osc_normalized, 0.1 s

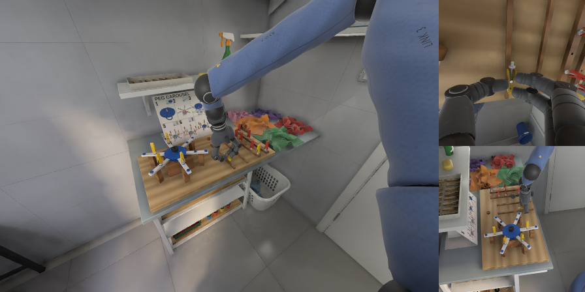R 686 -158 57, 8 -25 -96, 35 -90 26, 7, tips 0 -17 159, 15 14 160, -15 11 160. Base. Head -10 35. Camera 143 -19 515, 80 -14 -58, -17 -99 0

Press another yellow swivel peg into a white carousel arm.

[-0.004, 0.002, -0.002, -0.005, -0.002, 0.003, 1.00, 0.000, 0.000, 0.000, 0.000, 0.000, 0.000, 0.000, 0.000, 0.000, 0.000, 0.000, 0.000, 0.000, 0.000]
